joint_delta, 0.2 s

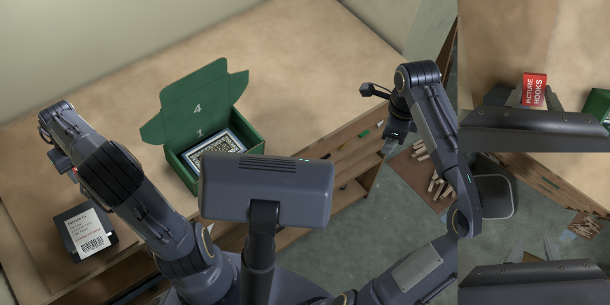R joints 5 27 41 76 -34 94 -57, 472 -138 233, 0 0 -100, 100 3 0, 38. L joints 33 -7 -32 105 -14 64 2, 159 538 116, 0 0 -100, 89 -45 0, 44. Torso joints 424. Base. Camera -311 -82 1239, 50 23 -83, 41 -91 -1

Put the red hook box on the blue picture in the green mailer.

R500499500501500500500500 L491427554580449504577497 B500500500
